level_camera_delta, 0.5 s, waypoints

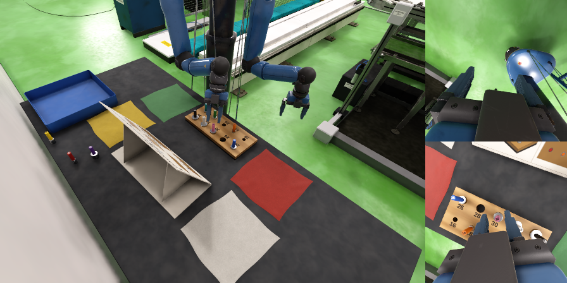R 27 678 730, -9 89 -45, -98 0 20, 38. L 426 754 863, 0 100 0, -98 0 20, 94. Base. Camera 786, 2 75 66, 100 -3 0

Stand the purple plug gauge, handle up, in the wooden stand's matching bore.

R314497566500499500500 L500500500 B500500500
